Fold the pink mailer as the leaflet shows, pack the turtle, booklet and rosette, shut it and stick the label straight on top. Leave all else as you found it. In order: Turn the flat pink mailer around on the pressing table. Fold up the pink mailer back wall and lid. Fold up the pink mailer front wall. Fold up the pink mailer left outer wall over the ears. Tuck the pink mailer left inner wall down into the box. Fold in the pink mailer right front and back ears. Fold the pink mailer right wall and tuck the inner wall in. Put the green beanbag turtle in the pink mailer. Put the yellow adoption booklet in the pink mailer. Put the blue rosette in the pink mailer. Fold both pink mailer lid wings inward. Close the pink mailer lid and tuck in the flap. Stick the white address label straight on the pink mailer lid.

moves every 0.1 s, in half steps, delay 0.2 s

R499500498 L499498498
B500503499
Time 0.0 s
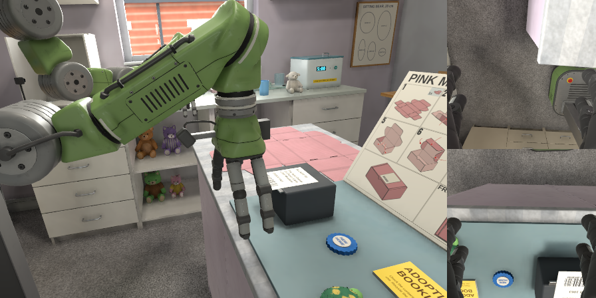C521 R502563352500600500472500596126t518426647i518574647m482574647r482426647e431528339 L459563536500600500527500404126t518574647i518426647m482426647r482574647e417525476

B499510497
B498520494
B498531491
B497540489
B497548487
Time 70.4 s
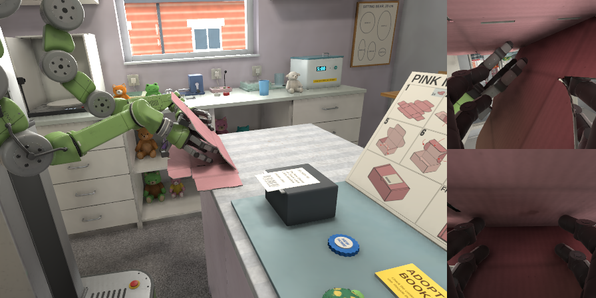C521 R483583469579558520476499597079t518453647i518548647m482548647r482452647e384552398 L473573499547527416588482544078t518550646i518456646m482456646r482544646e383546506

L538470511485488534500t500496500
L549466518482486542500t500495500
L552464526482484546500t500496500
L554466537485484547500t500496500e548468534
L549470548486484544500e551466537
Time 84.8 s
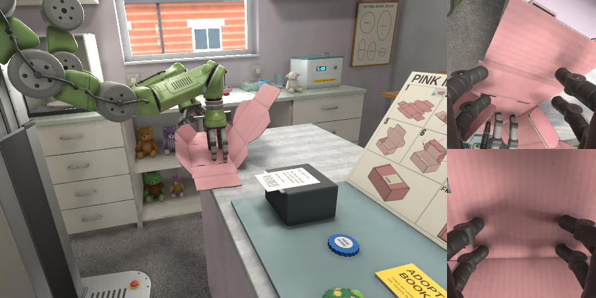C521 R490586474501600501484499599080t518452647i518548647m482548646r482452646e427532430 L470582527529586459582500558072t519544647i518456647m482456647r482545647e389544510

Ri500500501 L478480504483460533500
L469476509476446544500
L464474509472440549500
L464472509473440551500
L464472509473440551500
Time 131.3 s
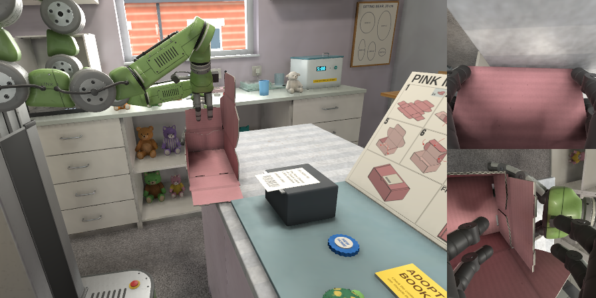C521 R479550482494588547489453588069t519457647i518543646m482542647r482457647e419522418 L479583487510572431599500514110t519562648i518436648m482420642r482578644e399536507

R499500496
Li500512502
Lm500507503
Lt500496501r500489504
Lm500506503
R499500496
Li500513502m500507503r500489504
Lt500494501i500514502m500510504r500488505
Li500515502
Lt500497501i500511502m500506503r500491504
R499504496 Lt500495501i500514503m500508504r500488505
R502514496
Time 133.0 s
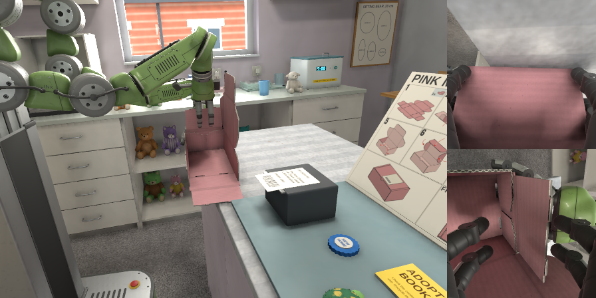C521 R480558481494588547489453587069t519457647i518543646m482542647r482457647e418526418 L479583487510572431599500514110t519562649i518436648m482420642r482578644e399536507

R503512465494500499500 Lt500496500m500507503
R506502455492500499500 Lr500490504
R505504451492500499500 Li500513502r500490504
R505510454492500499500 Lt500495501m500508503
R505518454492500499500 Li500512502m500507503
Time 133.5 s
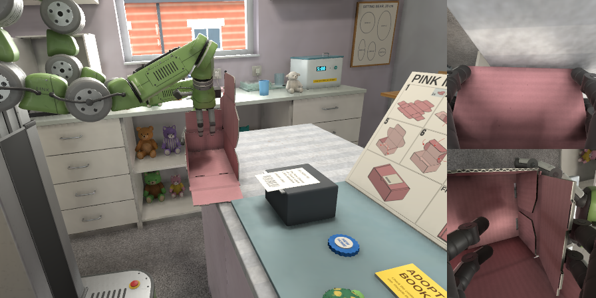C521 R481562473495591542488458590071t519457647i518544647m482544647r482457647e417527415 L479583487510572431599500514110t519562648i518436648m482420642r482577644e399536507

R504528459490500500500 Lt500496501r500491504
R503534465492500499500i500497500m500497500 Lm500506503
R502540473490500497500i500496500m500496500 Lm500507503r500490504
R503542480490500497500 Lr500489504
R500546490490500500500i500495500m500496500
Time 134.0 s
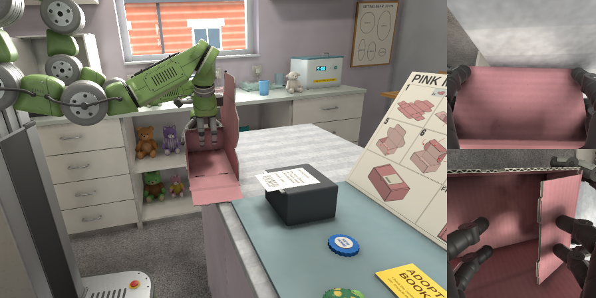C521 R482570464496594535488465593072t519457647i518545646m482545647r482457647e416529413 L479583487510572431599500514110t519562648i518436648m482420642r482578644e399536507

R499546498492500499500m500496500 Lr500490504
R496540508490500497500 Lt500495501i500514502m500508503r500489504
R494532512490500497500i500500501 Lt500494501i500515502m500509504r500488505
R496522511i500501500
Lt500496501i500512502m500506503r500490504
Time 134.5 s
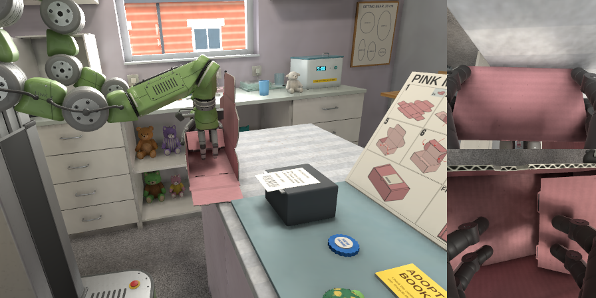C521 R482579464497596528487472595068t519457647i518541646m482541646r482457647e415532414 L479583487510572431599500514110t519562648i518436648m482421642r482577644e399536507

Ri500502500m500502500 Lr500490504
Lt500495501
Li500513502m500508503r500489504
R499500498497500500500t500495500i500509500m500508500r500495500 Li500514502
Rt500489500i500517500m500515500r500489500
R499502496496500498500t500484500i500525499m500523499r500484500 Lt500496501i500511502m500505503r500491504
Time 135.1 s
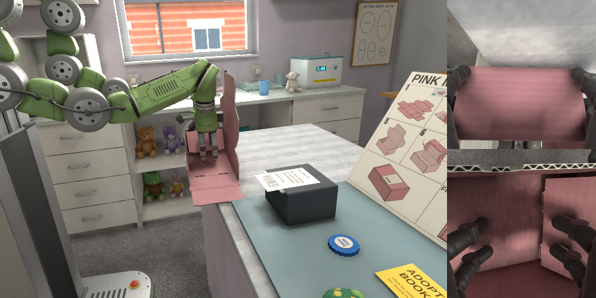C521 R482581465497596526487474596068t519457647i518541646m482541646r482457647e416533415 L479583487510572431599500514110t519562649i518436648m482421642r482577644e399536507

R499504496494502499500t500484500i500530497m500529497r500482500 Lt500499500i500507501m500502501r500495502
R498504497494502499500t500485500i500532494m500531495r500482500 Lt500501500i500504501m500499501r500498502
R499502498494500499500t500486500i500530492m500528493r500485500 Lt500499500i500507501m500502501r500495502
R497502500494500499500m500523493 Lt500495500i500512502m500511504r500487505
R498502504494500499500t500494500m500518493 Lt499495501i500513502m500513505r500485506
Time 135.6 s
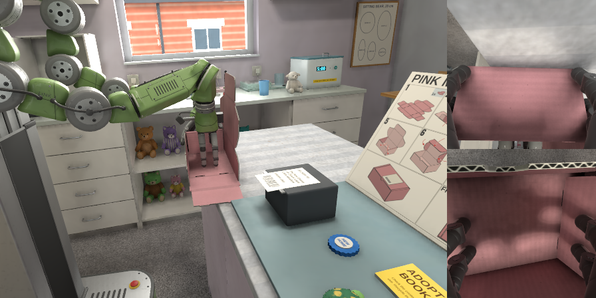C521 R482583463497598521488479597123t519432647i518571647m482571647r482431647e416533416 L479583487510572431599500514110t519563649i518436648m482417641r482580643e399536507

R496502508494500499500 Lm500511505
R497504510493500498500m500513493 Lt499494501i500515502m500511505r500484506
R496504508493500498500i500514492m500512493 Lt500493501i500516502m500513505r500483506
R496508508492500499500t500501500i500513493m500511494 Lt500492501
R496508508489500498500i500512493m500510494
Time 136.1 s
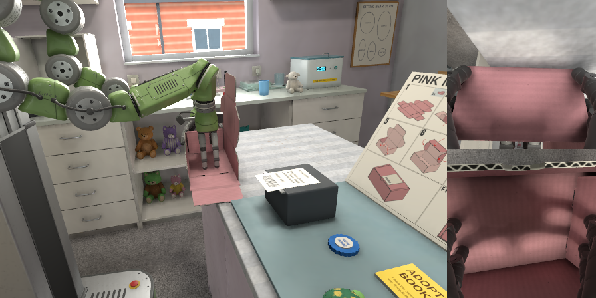C521 R483583462498599517487483598126t519426647i518576647m482577647r482427647e416532416 L479583488510572431599500514110t519563648i518437648m482420642r482579643e400536507

R496510508487500500500i500510494m500508495
R495512506487502500500i500509494m500507495 Lr500483506
R495514506486502498500i500507495m500505496
R494514509i500506496m500504497 Lt499496501i500511502m500507503r500488505
R494512512i500506497m500503498 Lt499498500i500507501m500503502r500493503
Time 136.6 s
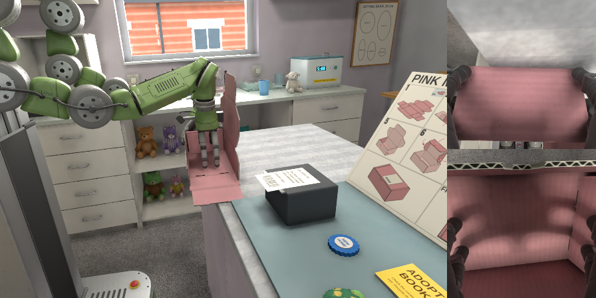C521 R483582462499599512487488598126t519427647i518578644m482579644r482427647e417532417 L479583488510572431599500514110t519563648i518437648m482422642r482578643e400536507

R493510513i500506498 Lt499501500i500504501m500501501r500496503
R492508516m500504499 Lt500496501i500510502m500508504r500489505
R493504520i500508497 Lt500493501i500515502m500513505r500483506
R493502523m500507498 Lr500483506
R491500524i500513495 Li500514503m500511505r500485506
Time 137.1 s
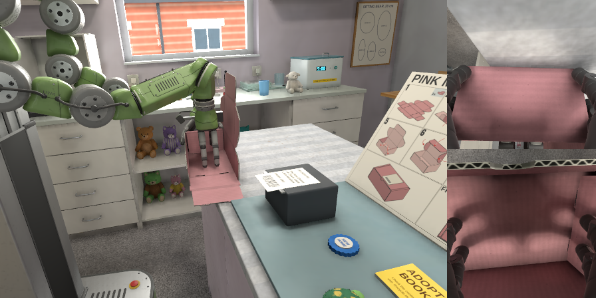C521 R483583463499600510487490599126t519427647i518571647m482571646r482427647e417531419 L479583488510572431599500514110t519563648i518437648m482420642r482580643e400536507

R492500526i500516494m500513496 Li500515503m500511505r500484506
R492502526496500501500i500520493m500516495 Lt499492501i500516502m500513505r500483506
R492504526i500523491m500520493 Li500516502
R493510523i500527489m500523491
R493520520i500530487m500526490
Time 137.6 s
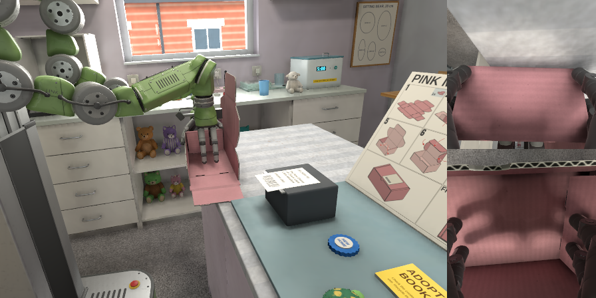C521 R482581466500600508487492599117t519427647i518561651m482561650r482427647e418530421 L479583488509572431599500514110t519563648i518437648m482421642r482578643e400536507

R494526515i500531486m500528489 Lt500494501i500513502m500509504r500487506
R493530513i500530486m500527489 Lt500493502i500515503m500511505r500484507
R496518511i500526487m500522489 Lt500496501i500510502m500506503r500490505
R495510506i500525487m500521488 Lt499495501i500512502m500509504r500486505
R496500498m500520488 Lm500509504r500486505
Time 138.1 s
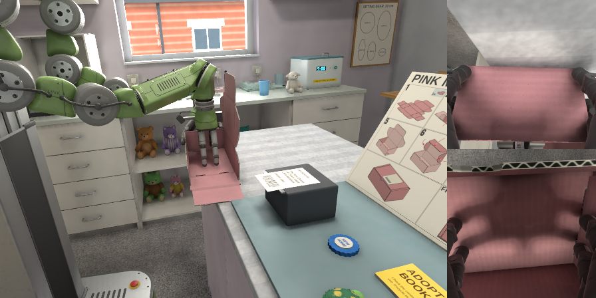C521 R482585467499600508487492599126t519427647i518572647m482572649r482427647e418531421 L479583488510572431599500514110t519563648i518437648m482421642r482579643e400536507

R497486490m500519488
R499466486i500519489m500517488 Li500513502m500510504
R499444486m500515488 Lt500498501i500509502m500506503r500493504
R498428491i500513492m500511488 Lt500501500i500505501m500503501r500496502
R499420498i500509495m500505491e511468504 Lt500502500i500503501m500500501r500497502
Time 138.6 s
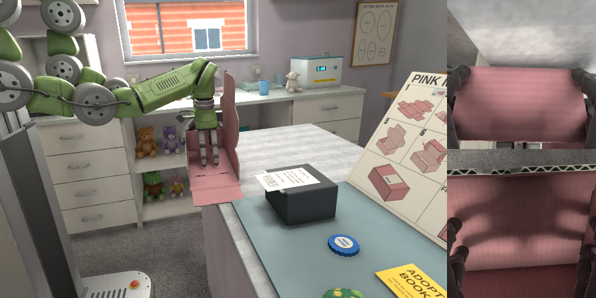C521 R482582463499600506487494599126t519427647i518582643m482581645r482427647e417531420 L479583487510572431599500514110t518562648i518436648m482421642r482577643e399536507

R497434510i500506497m500502494e513474510 Lt500497500i500509502m500506503r500490504
R497456522i500503498m500499499 Lt500493501i500514502m500512505r500484506
R494486522i500489506m500491508 Li500515502m500513505r500484506
R498504514i500485507m500490509 Lm500511504r500486505
R498516504i500487506m500489508 Li500514502m500509504r500488505
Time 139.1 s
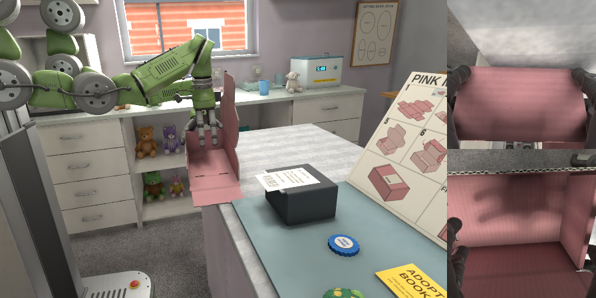C521 R482567466500600507487493599126t519427647i518587640m482584638r482427647e419524422 L479583487510572431599500514110t519562648i518436648m482421642r482577644e399536507

R499520498 Lt500494501
R498518497i500496502 Lt500498501i500509502m500504502r500493504
R498516497m500498502 Lt500497501r500492504
Ri500496502m500497502 Li500510502r500490504
Ri500495502m500496502
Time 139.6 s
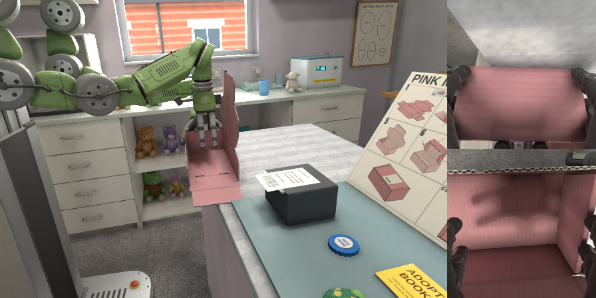C521 R482570467500600508487492599126t519427647i518576645m482575645r482427647e419525422 L479583487510572431599500514110t519563648i518437648m482421642r482579643e399536507

Lm500505503r500488505
Ri500494502m500495502 Lt500495501i500512502m500507503r500487505
R498512494i500494502 Lt500494501i500514502m500510504r500486505
R498506494i500494502m500495502
R501496494493502500500i500493503 Lm500508504r500487505
R503486490 Lt500493501i500515502m500509504r500487505
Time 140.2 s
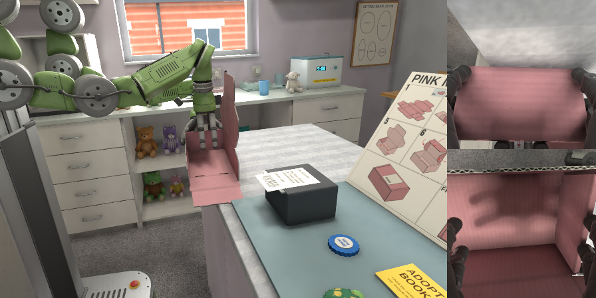C521 R482570467500600510487490599126t519427647i518575646m482575646r482427647e419526421 L479583487510572431599500514110t519563649i518437648m482421642r482578644e400536507

R505482481494502499500m500495503 Li500516502m500510504r500486505
R506500478497502500500i500498501m500498501 Li500515502r500487505
R503528478i500502499m500501499 Lt500494501m500510504r500488505
R499550488i500504499m500502499 Lt500497500i500510502m500504502r500493503
R498552501i500503499m500503499 Lt499500500i500506501m500501501r500496502
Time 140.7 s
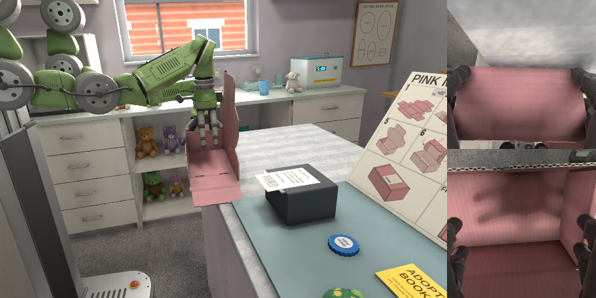C521 R483569465499600507488493599126t519427647i518569648m482570648r482427647e419524421 L479583487510572431599500514110t519562649i518436648m482421642r482577644e399536507

R497538510i500502499m500502499 Lt500496501i500511502m500505503r500491504
R497518510 Lm500507503r500490504
R496506508 L498498497m500509504r500489505
R495500506 L497498502
R492500516502498499500i500502499 L491498512502498499500r500488505
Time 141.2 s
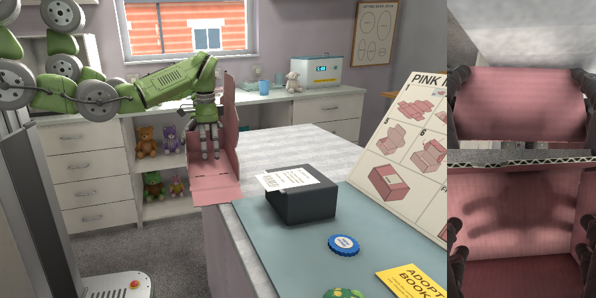C521 R483579465499600506488493599126t519427647i518572647m482572647r482427647e419529421 L479583487510572431599500514110t519562649i518437648m482420642r482578643e399536507

R489498526502494499500i500503499 L487498523502496499500t500495500i500512502r500487505
R488498537500492500500i500504499m500503500 L483498533500494500500r500488504
R487498545500492500500i500505498m500504499 L482500542500492500500t500496500i500511502m500507503r500489504
R485500549500492500500 L480500546500492500500i500510502m500506503r500491504
R485498549500492500500i500505498m500504498 L478500544502492499500t500497501i500509502r500492504
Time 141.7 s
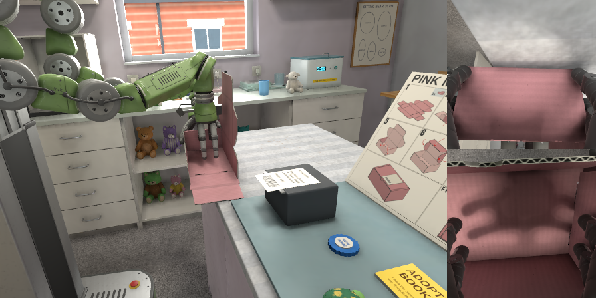C521 R482579471499600507485493599126t519427647i518570648m482571648r482427647e419528424 L477583493512572431598500517110t519563648i518437648m482420642r482577644e397536508

R486498544500492500500i500506498 L480498540503492500500t499500500i500506501m500502501r500495502
R486498538502492499500m500504498 L483498533503492500500t500499500m500503501
R489498531i500506498m500504498 L487500525i500505501
R491498522501496502500 L491500517500496500500i500507501m500506502r500492503
R494498512i500507497 L494498509t500496501i500510502m500508504r500489505
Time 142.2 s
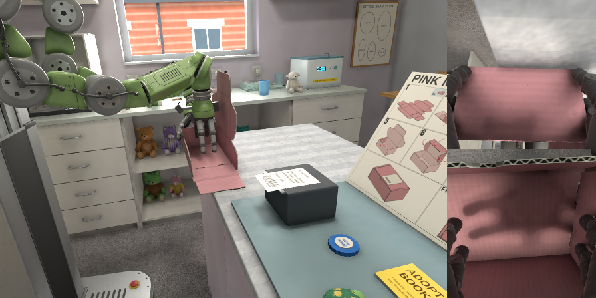C521 R479579482499600506478494597126t519427647i518571647m482572647r482427647e420527430 L472583504517572433597500525110t518563648i518436648m482419642r482578643e393536510

R496498505m500505499 Lt500495501i500513502m500510504r500487505
R497498502502500499500 Lt500494501i500515502m500511504r500486505
R497498500i500507497 Lm500510504r500487505
Ri500508497m500505498 Lt500495501i500513502m500507503r500489504
Ri500508496m500505497 Lt500498500i500506501m500503501r500495502
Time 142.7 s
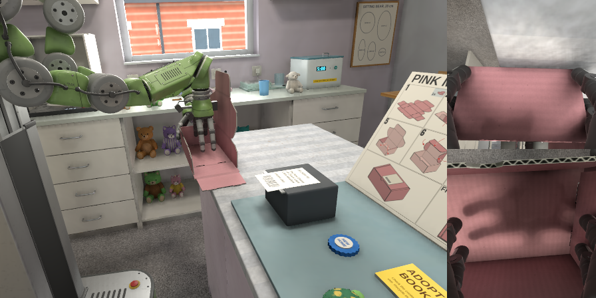C521 R478579485498600506477493597126t519427647i518571647m482572647r482427647e421526431 L472583506518572433597500526110t519562648i518436648m482421642r482577644e393536510

Lt500501500i500499500m500499500r500501500
Ri500508496 L499500496
Lt500502500i500498500m500499499r500501500
Ri500508497 Lt500503501i500497501m500499499r500501501
Lt500504501i500496500m500498498r500502500
Lt500513496i500483494m500487493r500506497
Ri500508497 Lt500523489i500475488m500478487r500509493
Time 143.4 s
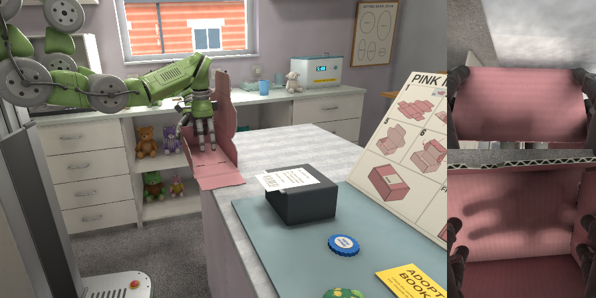C521 R478579485499600506477493597126t519427647i518573646m482573646r482427647e421526431 L472583506518572433597500526113t519564648i518435648m482418641r482581643e393536510

Lt499528483i500468481m500482489r500514489
Rm500499501 L497498500t500524483i500469478m500491494r500520485
R498496494500498500500i500499501m500497502 L496500505499500498500t500515488i500483488r500520484
R496490491i500495502 L496502511496500498500i500494496r500516487
R494478489500498500500i500494503m500497501 L494506522493500498500r500507494
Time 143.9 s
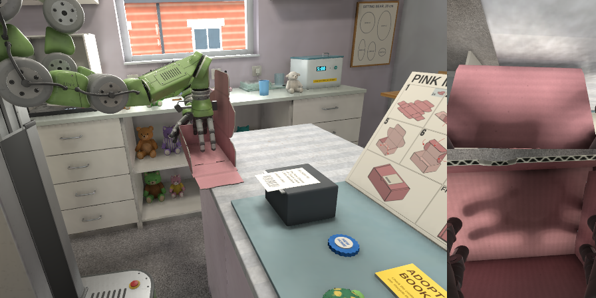C521 R478579485499600507477493597126t519427647i518579644m482577645r482427647e421526431 L472583505518572433597500526126t518594633i518403632m482398629r482596633e393536510

R494468489502498499500i500495502 L491506532492500499500i500501501r500499500
R497456492503498500500 L487504545493500498500r500495504
R496452495 L484498552496500498500
R497454500 L483494551
R497466500501500502500 L486494541
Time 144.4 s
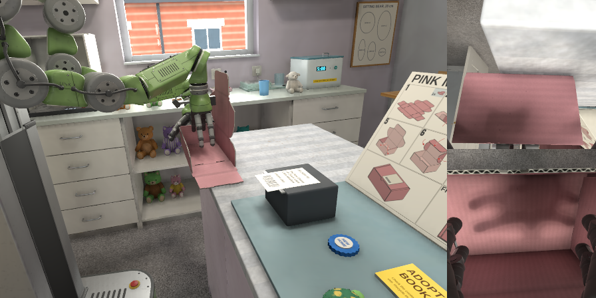C521 R477572483499600508475492596126t519427647i518574647m482573647r482427647e420523429 L470585514519567428597500526126t519601627i518397629m482398629r482602629e395535515

R499480498 L491494522
hold
hold
hold
L499498498
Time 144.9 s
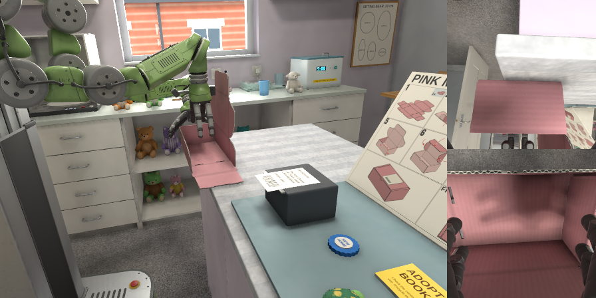C521 R477566483498600509475491596126t519427647i518573647m482573647r482427647e421521430 L468584521519567428597500526126t519601627i518398629m482398629r482601629e396534518

hold
R497498500 L496498498
hold
hold
R499498498
hold
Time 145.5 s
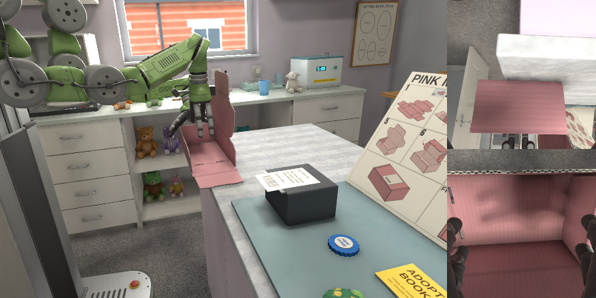C521 R477566484498600508475491596126t519427647i518573647m482573647r482427647e421521430 L468584521519567428597500526126t519601627i518398629m482398629r482601629e396534518

R499496498t500503500i500497500m500497500r500503500 L497496500t500496502i500504502m500504502r500496502
R498492497503500500500t500508500i500491500m500491500r500508500 L496488501503500500500t500491507i500510506m500510506r500490506
R499488488t500511500i500489500m500489500r500511500 L490480503507500502500t500488510i500513508m500513508r500487509
R503482465508500501500t500510499i500489499m500489499r500510499e499510478 L483466508512502503500t500489509i500513508m500513508r500487508
R508480438512500503500t500507499i500490499m500489499r500510499 L478456511515500503500t500489509i500512508m500512508r500489508
R514482413515500503500t500506500i500489500m500489500r500510500 L477448510518500504500t500489508i500511508m500511508r500489507
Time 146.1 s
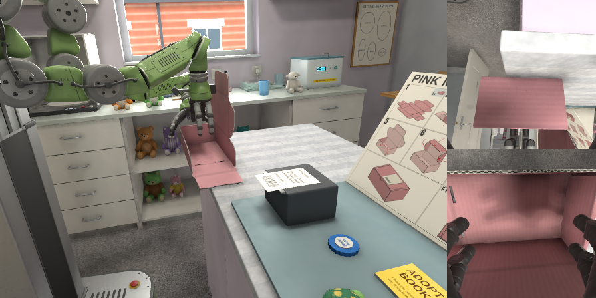C521 R478564481497599511475489596108t519438647i518562647m482561647r482438647e420521428 L466580523518571431597500525126t519590637i518410636m482410636r482589637e395532517

R516484399514498505500t500505500i500488500m500488500r500512500 L476448505519500505500t500489507i500511507m500511507r500488507
R516488395514494502500t500506500i500487500m500488500r500512500 L478450497522502509500t500489505i500512506m500512506r500487505
R513492402514486499500t500507500i500495500m500495500r500510500 L480454487524502509500t500491503i500513504m500513504r500488503
R505502418514470492500t500508500i500495500m500496500r500505500 L482456476526500508500t500493501i500512502m500512502r500490501
R498510428513454485500t500509500m500498500r500503500 L483456471528500507500t500495500i500511500m500511500r500488500
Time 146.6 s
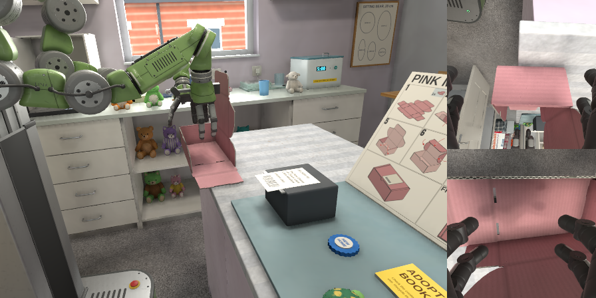C521 R481560458495597524471475592082t519448646i518545647m482545646r482454647e417523414 L461568524514583446597500525126t519573646i518427646m482427646r482571646e390526512

R491516439514442479500t500501501i500492500m500492500r500507500 L485460467526500508500t500496500i500511500m500511500r500488500
R489520443516436475500t500512499i500475496m500475496r500524496e487518483 L492466463526500508500t500495500i500511500m500511500r500488500e490492477
R489520446515432473500t500502500i500501500m500501500r500499500 L501480459523502507500t500490500i500511500m500511500r500488500
R489520446515432473500i500503500m500503500r500497500 L512490456520502507500t500490500i500511500m500511500r500488500
R490522444515432473500t500497500i500513501m500513501r500487501 L516496452520500507500t500490500i500511500m500511500r500488500
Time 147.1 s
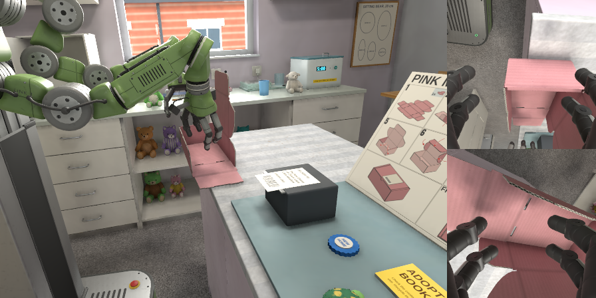C521 R480564444497594535431473567057t519459647i518531645m482531645r482469645e411529407 L458560517510593465597499526106t519565647i518443647m482443647r482555647e386523506

R492522446515432473500 L519498453519500505500t500491500i500511500m500511500r500488500
R490520447515432473500 L519500453519500505500t500491500i500512500m500512500r500488500
R490520450516436475500 L518500454519500505500t500491500i500512500m500512500r500488500
R490524457514442479500e500508487 L516500452521500504500t500491500i500512500m500512500r500489500
R490530470511452482500e500506490 L518500454521500504500t500490500i500510500m500510500r500495500
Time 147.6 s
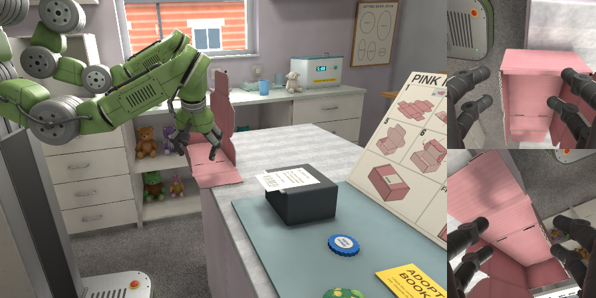C521 R477569429494588546401490507069t519457646i518542646m482542646r482457646e407536400 L463560504504599485597500525071t519548647i518462647m482462647r482536647e389523501

R490534493506468488500 L519500455518500504500t500491500i500505500m500505500r500496500
R488540511502484493500 L520502460514500505500t500488500i500504500m500504500
R491536522 L517504467510500503500t500495500
R493530520 L516506475t500491498i500516496m500516496r500485496
R495516514 L516506478t500497500i500501500m500501500r500499500
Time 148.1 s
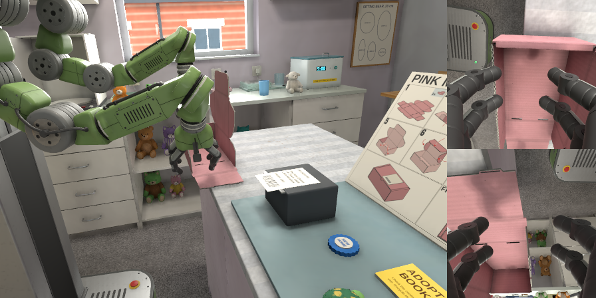C521 R475578428490587549402500481070t519457646i518543646m482543646r482457646e405540400 L468560494500600500597500525046t519533647i518471647m482471647r482529647e395522497

L515506481500500500500t500494499i500506499m500506499r500494499
L512506483t500499501i500493502m500493502r500506502
L510504487i500495501m500495501
Lr500505501
hold
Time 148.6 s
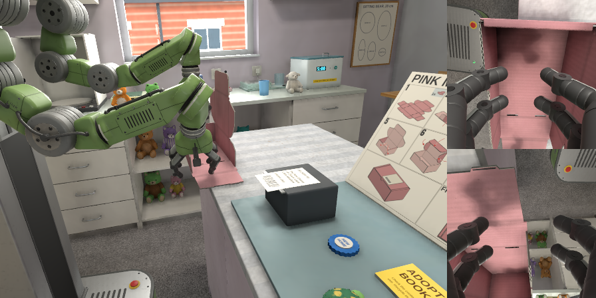C521 R475581430491587549402500482070t519457646i518543646m482543646r482457646e405541400 L472562489500600500597500525038t519528647i518474647m482474647r482525647e399523496

hold
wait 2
L498500501
R497498502 L497500502
hold
hold
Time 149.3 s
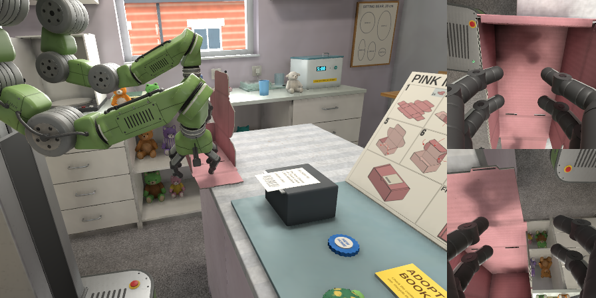C521 R475581430491587549402500482070t519457646i518543646m482543646r482457646e405541400 L472562489500600500597500525040t519528647i518472647m482472647r482528647e399523496

hold
L500506500
L504514499
L510526500500502500500e507508500
L513538500e507510500
Re503500500 L513548500500502500500e507522500
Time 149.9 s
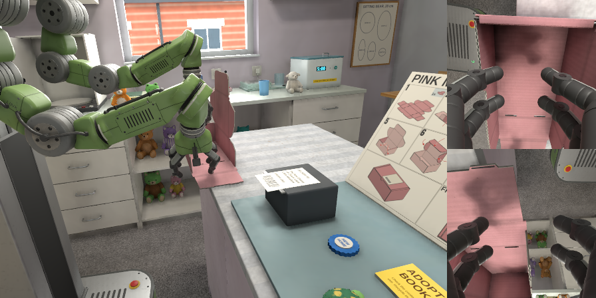C521 R474581430491587549402500482070t519457646i518543646m482543646r482457646e405541400 L472564489500600500597500525040t519528647i518472647m482472647r482528647e399524496

L511552502
L507556500
L506558498
L503556498
R498500501 L503548498
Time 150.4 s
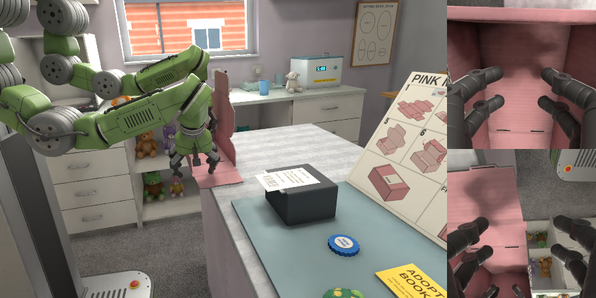C521 R475581430491587549402500482070t519457646i518543646m482543646r482457646e404541400 L476578489499600500597501524040t519528647i518472647m482472647r482528647e401531496

R496500511 L502538499
R494500522500504500500 L500528500
R502502529500514500500 L497522500
R515502529500526500500 L496528501
R533502523500540500500 L496528501m500501500
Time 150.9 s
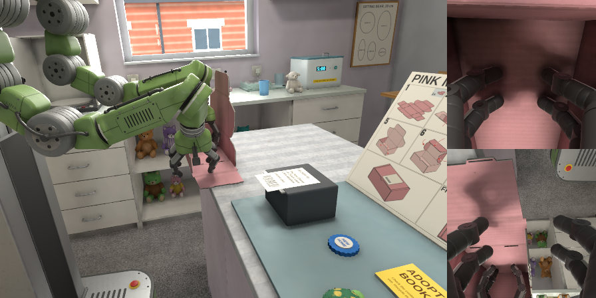C521 R474581433492587549401500484070t519457646i518543646m482543646r482457646e404542401 L477586489500600500597500524041t519528647i518472646m482471646r482527646e401534496

R545502516500548500500
R543500520502546499500 Li500501501
R535500529502540499500 Lr500502501
R519500538500526500500m500499501 Lm500502501
R507500542500514500500
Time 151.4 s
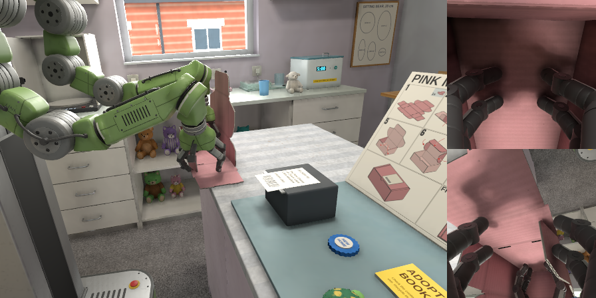C521 R483581438509587549402500519070t519457646i518543646m482544646r482457646e402544402 L477586489500600500597500524041t519528647i518471646m482471646r482527646e401534496

R498500544m500499501 Li500502501
R494502542 Lr500503501
R495502534500498500500
R497502520500494500500 Lm500503502
R504500492500492500500m500503500 Li500502502
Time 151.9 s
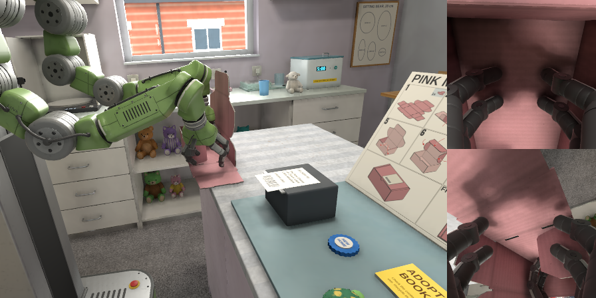C521 R483581448514586548404500528070t519457646i518543646m482540647r482457646e402544404 L477586489500600500597500524041t519528647i518471646m482471646r482527646e401534496

R512502463500490500500m500504500
R526500445500480500500
R539500442500468500500 Lt500500499i500502501r500503501
R547500459498454501500
R551502478498446501500
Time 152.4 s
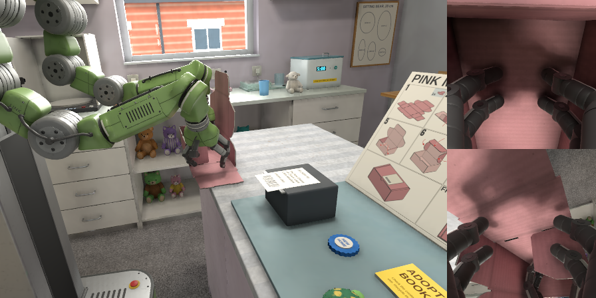C521 R486581441508586550401500516070t519457646i518543646m482543647r482457646e409543402 L477586489500600500597500524041t519529647i518472647m482472647r482528646e402534496

R558500491500450500500m500500499
R563500497499464498500 Lt500500501
R548500516499482498500
R524502535 Li500501501
R492502536 L496528501502500499500
